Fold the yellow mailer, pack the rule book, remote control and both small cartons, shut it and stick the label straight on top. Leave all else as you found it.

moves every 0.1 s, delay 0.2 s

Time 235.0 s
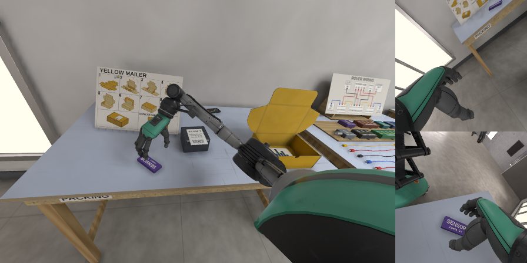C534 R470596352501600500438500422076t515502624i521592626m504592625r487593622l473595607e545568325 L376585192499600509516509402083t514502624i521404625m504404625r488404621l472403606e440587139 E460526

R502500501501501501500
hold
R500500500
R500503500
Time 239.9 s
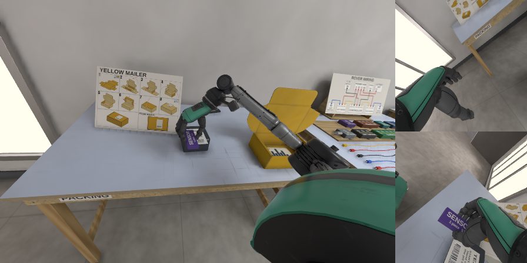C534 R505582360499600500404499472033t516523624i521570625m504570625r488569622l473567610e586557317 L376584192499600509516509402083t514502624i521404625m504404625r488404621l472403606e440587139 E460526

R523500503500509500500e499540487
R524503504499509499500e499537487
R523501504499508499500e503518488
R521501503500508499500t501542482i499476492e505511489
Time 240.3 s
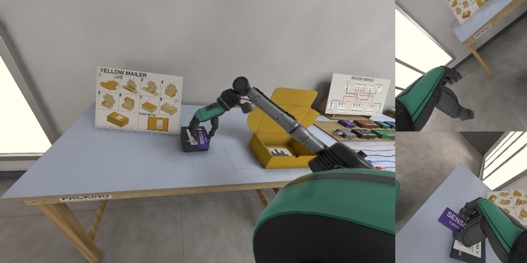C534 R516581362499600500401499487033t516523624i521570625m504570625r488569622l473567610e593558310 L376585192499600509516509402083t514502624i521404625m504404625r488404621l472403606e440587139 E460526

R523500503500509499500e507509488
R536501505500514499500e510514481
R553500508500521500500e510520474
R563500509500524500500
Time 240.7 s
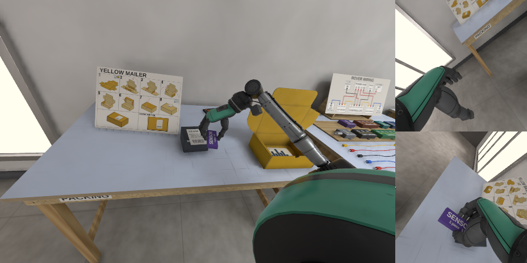C534 R525581364500600500400500500033t516523624i521570625m504570625r488569622l473567610e595564305 L376585192499600509516509402083t514502624i521404625m504404625r488404621l472403606e440587139 E460526

R565501509499525499500
R564501509499525499500
R563501510499525499500
R563501510499525499500
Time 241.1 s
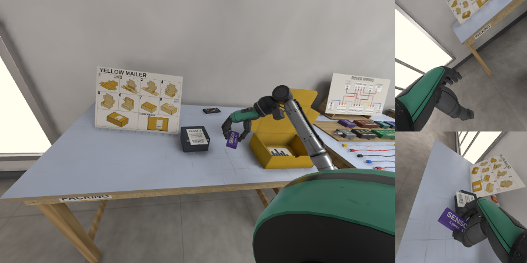C534 R549581367499600500405499532033t516523624i521570625m504570625r488570622l473567610e598573295 L376585192499600509516509402083t514502624i521404625m504404625r488404621l472403606e440587139 E460526

R564501510500525499500
R564501509500525499500
R564501509500525499500
R563501510500525498500
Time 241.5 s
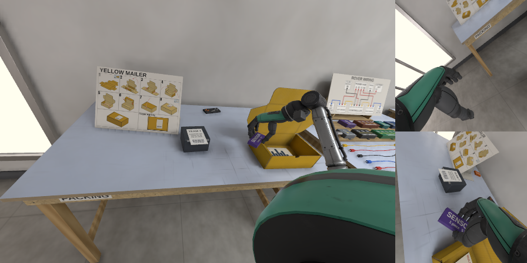C534 R575582371499600500423499563033t516523624i521570625m504570625r488570622l473567610e600577288 L376585192499600509516509402083t514502624i521404625m504404625r488404621l472403606e440587139 E460526

R563501510500525499500
R563501510500526499500e507490500
R563502511500525499500
R558506517500523499500
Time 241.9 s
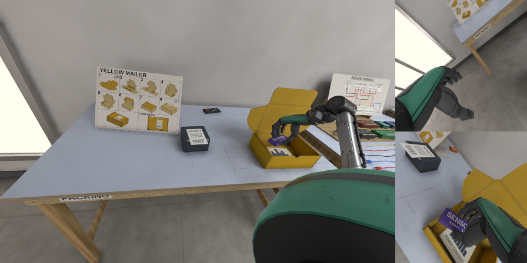C534 R602582375499600500450500587033t516523624i521570625m504570625r488570622l473567610e601576286 L376585192499600509516509402083t514502624i521404625m504404625r488404621l472403606e440587139 E460526

R549512524500521499500
R529527526500513499500
R510542523500505498500
R500549514
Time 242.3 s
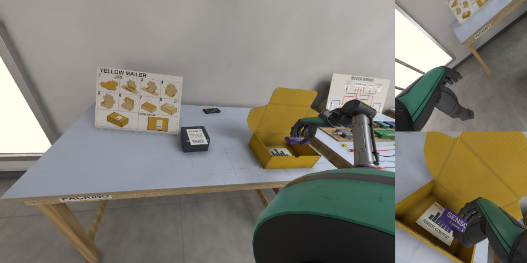C534 R626585382499600499481500598033t516523624i521570625m504570625r488570622l473567610e603570290 L376585192499600509516509402083t514502624i521404625m504404625r488404621l472403606e440587139 E460526

R498547506
R498538501
R499527500
R499515500
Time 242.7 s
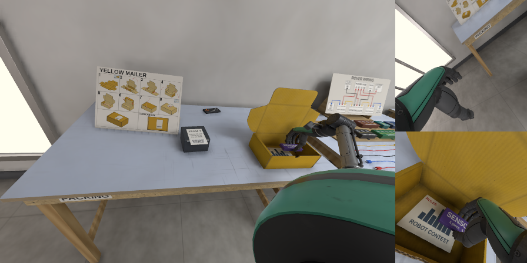C534 R628603388500600499486501599033t515523624i521570625m504570625r488570622l473567610e601572291 L376585192499600509516509402083t514502624i521404625m504404625r488404621l472403606e440587139 E460526

hold
hold
hold
hold
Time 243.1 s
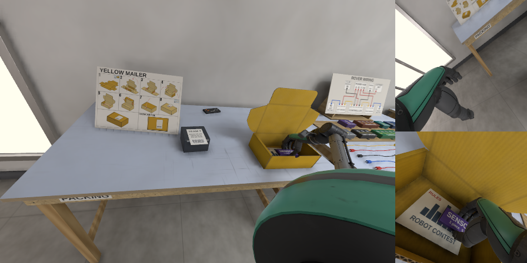C534 R628610388500600500486501599033t515523624i521570625m504570625r488570622l473567610e600575291 L376585192499600509516509402083t514502624i521404625m504404625r488404621l472403606e440587139 E460526

Rt500535487i499480494m501489496r500494498
Rt499514497i500492499m500496499r500498499
Rt500499500i500501500m500501500r500501500
Rt500499500i500501500r500501500l500502500
Rt500499500i500502500m500502500r500502500l500503500
Rt500499500i500502500m500502500r500502500l500503500
Rt500496500i500505500m500505500r500505500l500506500
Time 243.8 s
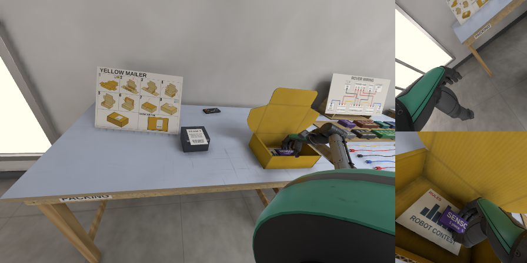C534 R628610388500600500486500599038t515519624i521572626m504572625r487571622l473568609e600575290 L376585192499600509516509402083t514502624i521404625m504404625r488404621l472403606e440587139 E460526

Rt500490500i500511500m500510500r500510500l500514500
Rt500493500i500513499m500507500
Rt500497500i500511499
Ri500504500
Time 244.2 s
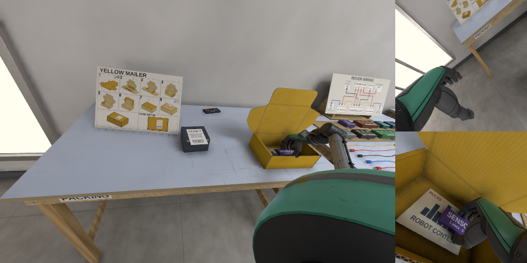C534 R628610388500600500486500599052t515513624i521580626m504580625r487579622l473580610e600575290 L376585192499600509516509402083t514502624i521404625m504404625r488404621l472403606e440587139 E460526

Ri500496500
Ri500494500
hold
Rm500501500
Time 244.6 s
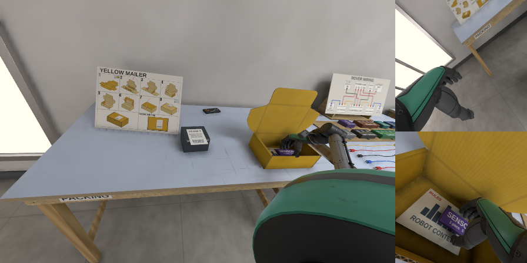C534 R628610388500600500486500599056t515512624i521584625m504581625r487582622l473584610e600575290 L376585192499600509516509402083t514502624i521404625m504404625r488404621l472403606e440587139 E460526

R500498500
R500481500
R501460500501501501500
R501448500
R501450499
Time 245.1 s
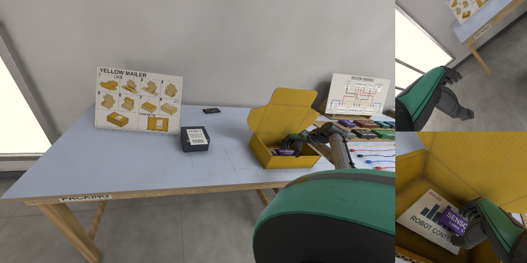C534 R628608388500600499486501599055t515512624i521582625m504582625r487582622l473584610e600574290 L376585192499600509516509402083t514502624i521404625m504404625r488404621l472403606e440587139 E460526

R500467500
R500487500
hold
R500500500
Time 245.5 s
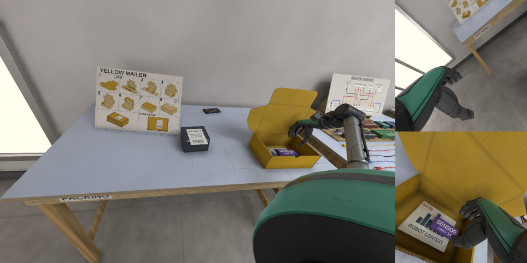C534 R628589388499600501486499599055t515512624i521582625m504582625r487582622l473584610e602568293 L376585192499600509516509402083t514502624i521404625m504404625r488404621l472403606e440587139 E460526

R499498498t500498500i500502500m500502500r500503500l500503500
R492488485500497500500t500492500i500508500m500508500r500508500l500505500e503506488
R482478470501494499500t500487500i500513500m500513500r500513500l500508498e504513479
R466477468501489498500t500485500i500513500m500514500r500514500l500511496
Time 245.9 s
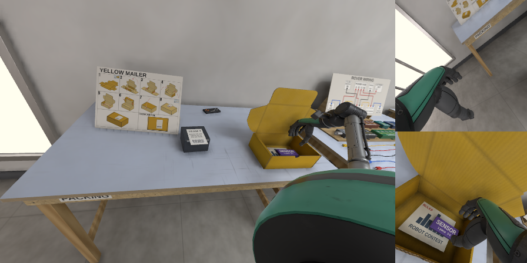C534 R628588388499600500487500599056t515512624i521582625m504582625r487583622l473585610e602568293 L376585192499600509516509402083t514502624i521404625m504404625r488404621l472403606e440587139 E460526

R450483476501485498500t500490500i500509500
R440489484500482498500l499507497
R437492487501482498500
R437492487501482499500
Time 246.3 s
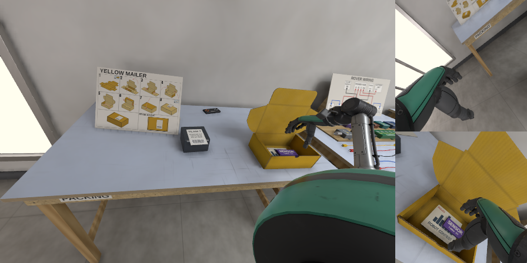C534 R615580377502600503473498596087t515495624i521597625m504598625r487598622l473596606e602575285 L376585192499600509516509402083t514502624i521404625m504404625r488404621l472403606e440587139 E460526

R437492487501481499500
R437491487501481499500
R436491487501482498500e500499504
R436491488501482498500e501496507
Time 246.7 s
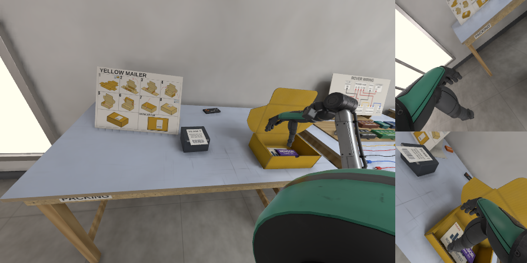C534 R589577372505600505449498586090t515494624i521599625m504599625r487599622l472598606e600579283 L376585192499600509516509402083t514502624i521404625m504404625r488404621l472403606e440587139 E460526

R437492489501481499500e500493512
R439491498501481499500
R444491511501482499500
R459492532501485499500
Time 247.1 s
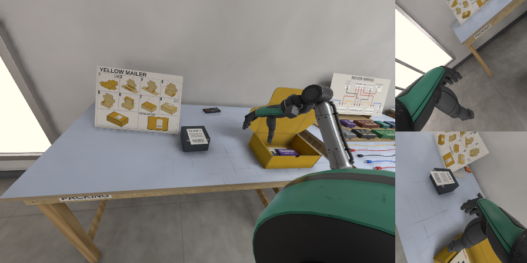C534 R564573366506599509428498570090t515494624i521599625m504599625r487599622l472598606e601577286 L376584192499600509516509402083t514502624i521404625m504404625r488404621l472403606e440587139 E460526

R476495549501489500500
R487496560501492500500
R492496562502493500500
R496496555502495500500
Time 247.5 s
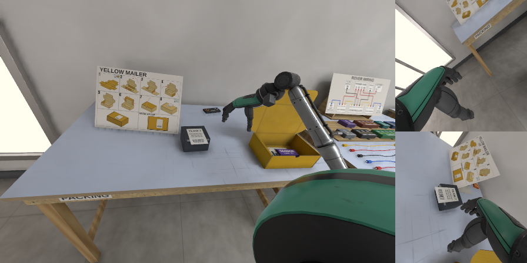C534 R546570378506599510415500553090t515494625i521599625m504599625r487599622l472598606e600564300 L376584192499600509516509402083t514502624i521404625m504404625r488404621l472403606e440587139 E460526

R500496546502497500500
R502496541502498500500e479426517
R501495541503498500500
R497498542502497500500
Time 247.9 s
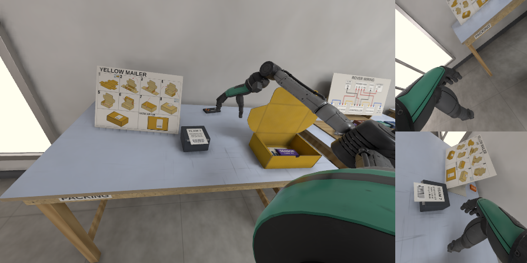C534 R544569399506599511411501545090t515494625i521599625m504599625r487599622l472598606e597534311 L376584192499600509516509402083t514502624i521404625m504404625r488404621l472403606e440587139 E460526

R496497543502497500500
R495498535502497500500
R496499520
R499499507501499500500
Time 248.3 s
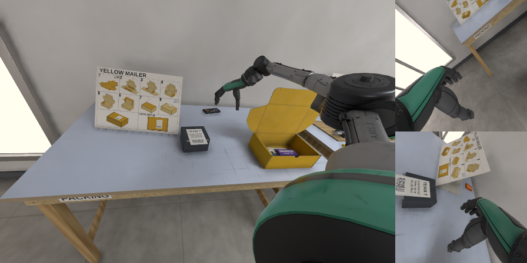C534 R544568416507599512409501542090t515494625i521599625m504599625r487599622l472598606e579519321 L376585192499600509516509402083t514502624i521404625m504404625r488404621l472403606e440587139 E460526

R501498501
hold
hold
hold
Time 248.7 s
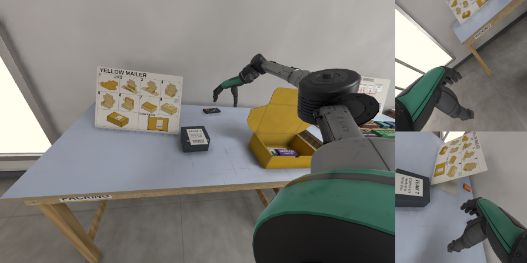C534 R542568421506599513408500540090t515494625i521599625m504599625r487599622l472598606e571520326 L376585192499600509516509402083t514502624i521404625m504404625r488404621l472403606e440587139 E460526

hold
R501500500
hold
hold
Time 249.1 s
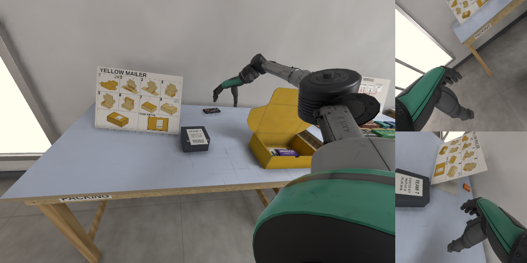C534 R543568421506599514408500540090t515494625i521599625m504599625r487599622l472598606e571520326 L376585192499600509516509402083t514502624i521404625m504404625r488404621l472403606e440587139 E460526

hold
B500498501
B502492507
B505481517
B508470527
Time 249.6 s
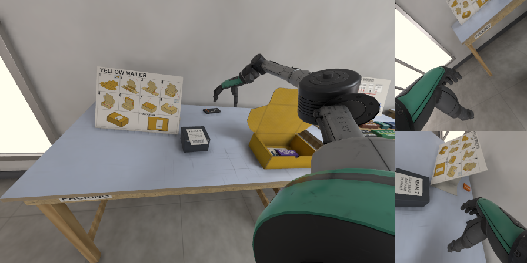C534 R543568422506599514408500540090t515494625i521599625m504599625r487599622l472598606e571520326 L376585192499600509516509402083t514502624i521404625m504404625r488404621l472403606e440587139 E460526

B510459536
B513450543
B515443550
B517439555
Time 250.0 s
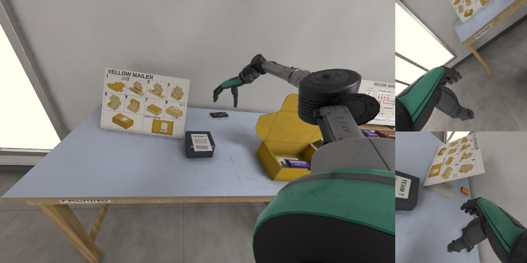C534 R543568422506599514408500540090t515494625i521599625m504599625r487599622l472598606e571520323 L376585192499600509516509402083t514502624i521404625m504404625r488404621l472403606e437587138 E460526

B518435559
B518434559
B518434558
B517438555
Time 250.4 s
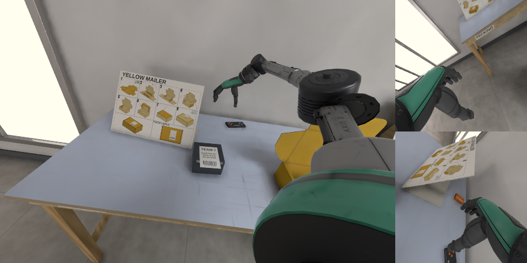C534 R543568422506599514408500540090t515494625i521599625m504599625r487599622l472598606e571520322 L376585192499600509516509402083t514502624i521404625m504404625r488404621l472403606e436587138 E460526

B515443551
B513450545
B511458537
B508468528
